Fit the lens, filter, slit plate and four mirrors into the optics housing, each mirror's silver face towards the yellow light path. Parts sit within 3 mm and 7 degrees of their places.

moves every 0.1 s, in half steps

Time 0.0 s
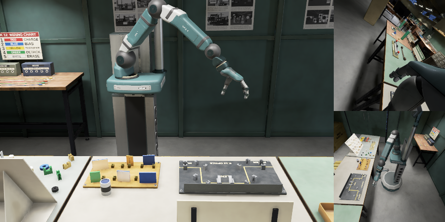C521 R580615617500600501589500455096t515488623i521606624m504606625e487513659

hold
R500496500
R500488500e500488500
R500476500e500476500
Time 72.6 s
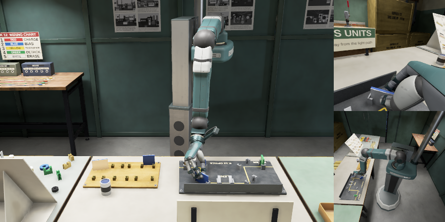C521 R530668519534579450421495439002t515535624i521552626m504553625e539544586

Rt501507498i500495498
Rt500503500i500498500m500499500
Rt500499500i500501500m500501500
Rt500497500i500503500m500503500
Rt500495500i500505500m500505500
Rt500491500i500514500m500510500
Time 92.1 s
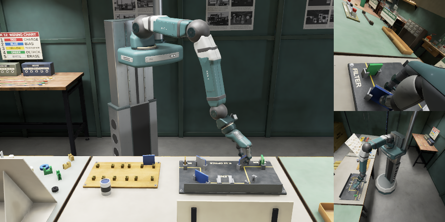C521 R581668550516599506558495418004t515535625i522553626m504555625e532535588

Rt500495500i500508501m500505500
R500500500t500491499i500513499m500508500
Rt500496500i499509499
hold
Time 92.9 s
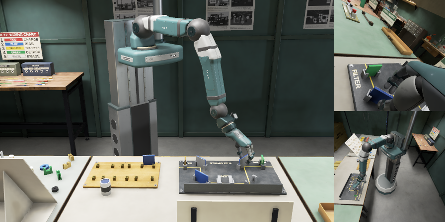C521 R581666550516599506558495418033t515523625i521571626m504571626e532534588

R496446500m500521500
R489432498497500501500
R475444494494498501500
R459468491492498505500
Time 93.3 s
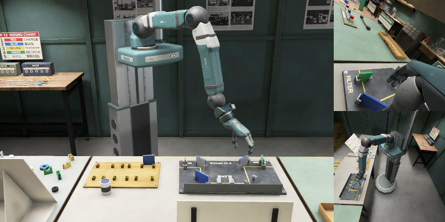C521 R577654549515599503558493419067t515505624i521588625m504588625e530521588

R438486483490498505500
R419496478486498508500
R409500477485496509500
R405502474482498510500
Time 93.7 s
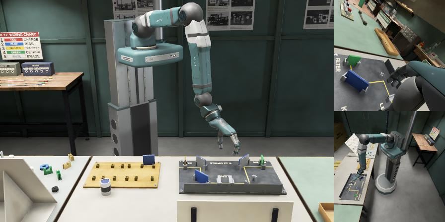C521 R559653544509599492560488421068t515505624i521588625m504588625e524517583

R404502473482498510500
R401502474483500513500
R401502474484500514500
R402502472484502514500
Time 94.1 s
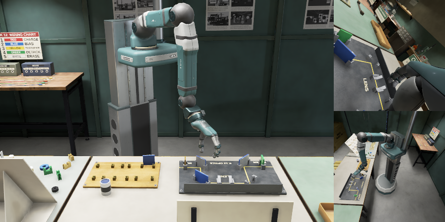C521 R538653538500598479562484423068t515505624i521588625m504588625e514518576

R400502471484502514500
R402502472483502516500
R402502472485504517500
R400502471487504518500
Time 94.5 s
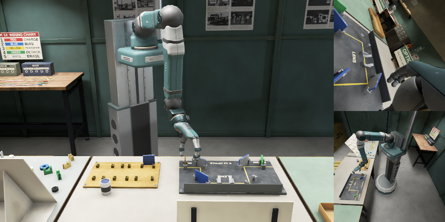C521 R516653532489594468562482424068t515505624i521588625m504588625e503519569

R400502471487504518500
R402504472486504519500
R402504472487504520500
R401502474487506520500
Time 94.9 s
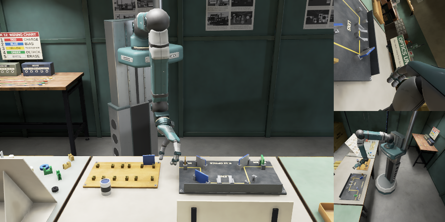C521 R495654525474588460562483424068t515505624i521588625m504588625e490522565

R402502472488506519500
R402502472489506521500
R400502471491506523500
R402502472491506523500
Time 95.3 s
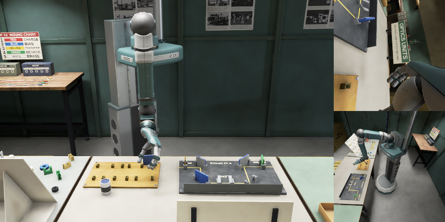C521 R476654520461580455562487422068t515505624i521588625m504588625e476525562

R402502472492506524500
R402504472494506525500
R404504473495506523500
R405506474495506523500
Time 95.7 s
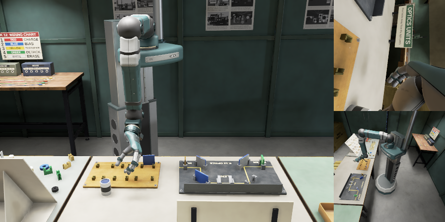C521 R451654513444569453560494420068t515505624i521588625m504588625e463528562

R418514477496504521500
R435520483497502517500
R455520489497502512500
R472518492499502506500
